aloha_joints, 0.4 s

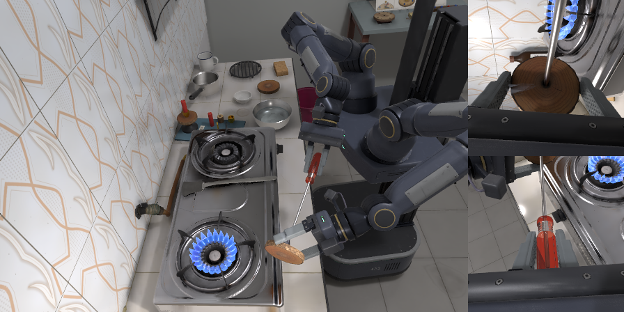R joints -33 65 54 78 96 -50 47, 375 352 270, 35 60 -72, 86 -50 0, 25. L joints 103 34 67 105 84 14 -56, 485 549 227, 93 6 -35, -35 1 -94, 92. Torso joints 479. Base. Camera 569 955 932, 1 -73 -69, -99 8 -11
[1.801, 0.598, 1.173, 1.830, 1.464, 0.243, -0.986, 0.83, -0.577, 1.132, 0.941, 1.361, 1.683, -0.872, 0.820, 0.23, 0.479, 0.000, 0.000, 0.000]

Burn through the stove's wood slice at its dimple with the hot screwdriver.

[1.805, 0.593, 1.175, 1.838, 1.459, 0.251, -0.981, 0.75, -0.579, 1.135, 0.938, 1.356, 1.679, -0.870, 0.821, 0.00, 0.480, 0.000, 0.000, 0.000]
